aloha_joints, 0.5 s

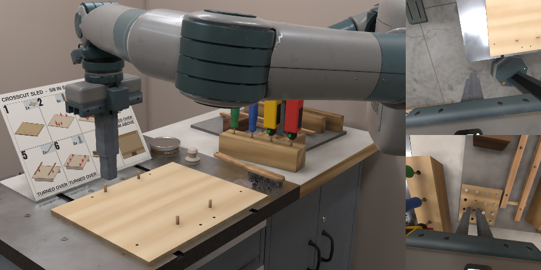R joints 90 103 -112 120 -101 71 53, 315 -595 67, 0 0 -100, -57 -82 0, 18. L joints 102 47 -98 100 -82 90 20, 614 283 258, 0 0 -100, -53 -85 0, 0. Torso joints 810. Base. Camera 314 1114 624, 15 -93 -32, -99 -16 1
[1.776, 0.821, -1.703, 1.748, -1.435, 1.565, 0.357, 0.00, 1.572, 1.801, -1.956, 2.089, -1.770, 1.239, 0.931, 0.14, 0.810, 0.000, 0.000, 0.000]

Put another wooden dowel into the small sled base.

[1.776, 0.821, -1.703, 1.748, -1.435, 1.565, 0.357, 0.00, 1.564, 1.795, -1.966, 2.083, -1.774, 1.222, 0.934, 0.10, 0.810, 0.000, 0.000, 0.000]
